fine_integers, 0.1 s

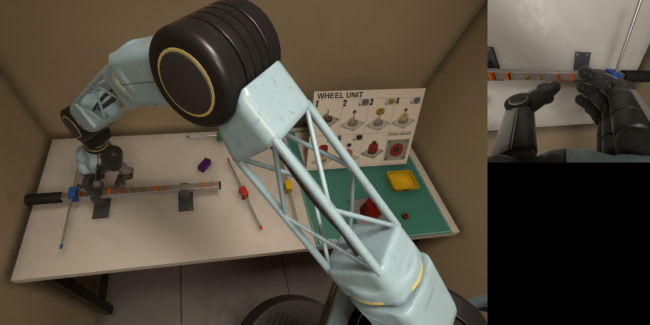R 844 -51 135, 9 7 -99, 78 61 11, 29, tips 0 -27 176, 30 25 178, 0 25 178, -30 25 178. Base. Camera 314 187 929, 23 -53 -81, -87 -49 8
84404,-5061,13537,13560,27726,1586,2900,0,-2749,17580,3034,2513,17807,0,2481,17803,-3034,2509,17805,0,0,0

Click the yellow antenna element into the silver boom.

79861,-8519,13518,13610,27802,1525,2845,0,-2721,17607,3034,2524,17801,0,2454,17798,-3034,2432,17794,-17,0,-1
